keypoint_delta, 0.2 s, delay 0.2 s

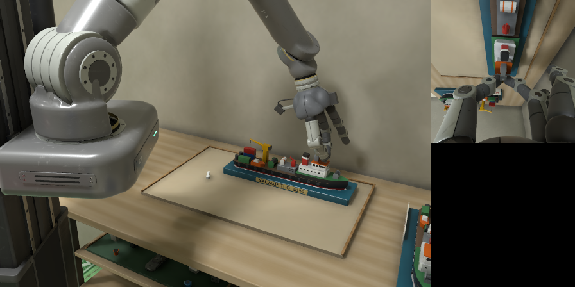R 293 445 1014, 31 94 -18, 49 1 87, 2, tips 0 -14 175, 30 97 176, 0 11 177, -30 98 175. Base. Camera 567, 0 39 92, 100 -1 0

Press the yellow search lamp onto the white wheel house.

R499506499503499505499499497t500516492i500500500m500475487r500500500 B500500500
